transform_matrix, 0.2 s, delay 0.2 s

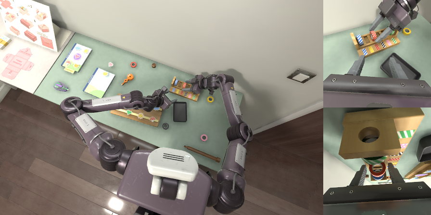R 621 49 49, 3 68 -74, -100 5 0, 53. L 498 111 108, 63 -39 -67, -52 -85 0, 61. Base. Camera 81 33 1151, 30 10 -95, 33 -94 1
right matrix: -0.037 -0.999 0.028 0.621 -0.735 0.046 0.677 0.049 -0.678 0.005 -0.735 0.049; gripper: 0.053
left matrix: 0.570 -0.525 0.633 0.498 -0.348 -0.851 -0.392 0.111 0.745 0.003 -0.668 0.108; gripper: 0.061
base: 0.000 0.000 0.000

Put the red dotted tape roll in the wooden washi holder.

right matrix: -0.033 -0.999 0.030 0.621 -0.734 0.045 0.678 0.048 -0.678 0.001 -0.735 0.079; gripper: 0.061
